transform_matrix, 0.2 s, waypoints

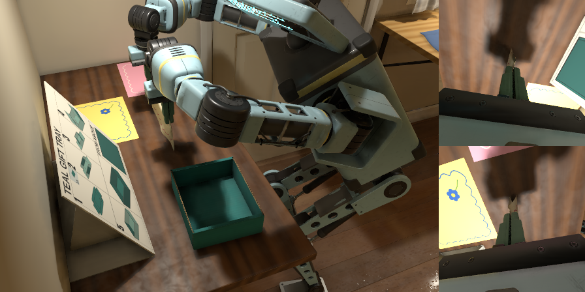R 575 -162 117, 0 0 -100, -96 -28 0, 2. L 517 46 118, 0 1 -100, 96 27 0, 2. Base. Camera 473 998 823, -8 -76 -65, -100 9 2
right matrix: 0.275 -0.961 -0.003 0.575 -0.961 -0.275 -0.002 -0.162 0.001 0.003 -1.000 0.117; gripper: 0.002
left matrix: -0.270 0.963 -0.001 0.517 0.963 0.270 0.005 0.046 0.005 0.001 -1.000 0.118; gripper: 0.002
base: 0.000 0.000 0.000

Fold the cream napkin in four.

right matrix: 0.305 -0.952 0.002 0.597 -0.952 -0.305 -0.003 -0.132 0.003 -0.001 -1.000 0.120
left matrix: -0.302 0.953 -0.006 0.543 0.953 0.302 0.008 0.076 0.009 -0.003 -1.000 0.119; gripper: 0.003
